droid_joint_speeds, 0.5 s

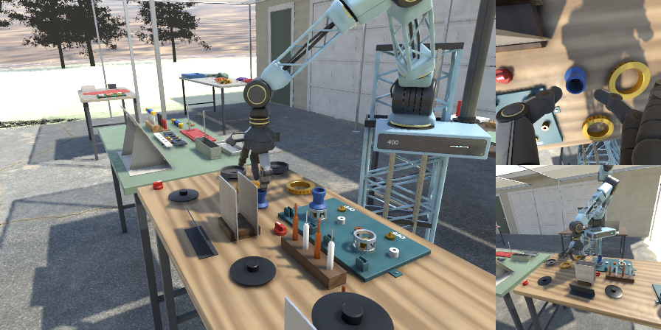R joints 9 43 -50 110 41 48 63, 479 -454 959, -4 -2 -100, -80 -59 5, 53, tips 0 -39 175, 30 122 160, 0 37 178, -30 124 157. Torso joints 534. Base. Camera 1430 -121 1362, -88 -34 -33, -36 93 -3

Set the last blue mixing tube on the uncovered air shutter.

[0.01, 0.02, 0.02, 0.00, 0.02, -0.02, -0.01, 0.65, 0.000, 0.000, 0.000, 0.000, 0.000, 0.000, 0.000, 0.000, 0.000, 0.000, 0.000, 0.000, 0.000, 0.000, 0.000, 0.000]
